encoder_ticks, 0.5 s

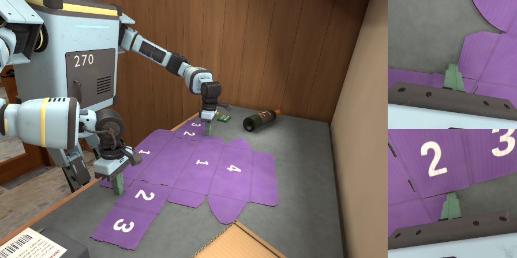R joints 60 55 -72 101 64 -78 42, 418 -315 12, 1 0 -100, 6 -100 0, 0. L joints 73 23 -77 66 66 -81 46, 541 171 12, 0 0 -100, 6 -100 0, 0. Torso joints 504. Base. Camera 798 -730 450, -31 86 -41, 93 36 3
2735,2670,1226,3195,2777,1157,2523,0,2876,2305,1170,2794,2799,1130,2568,0,504,0,0,2048

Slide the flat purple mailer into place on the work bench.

2696,2709,1211,3340,2738,1151,2762,0,2905,2235,1168,2648,2814,1153,2371,0,503,0,0,2048
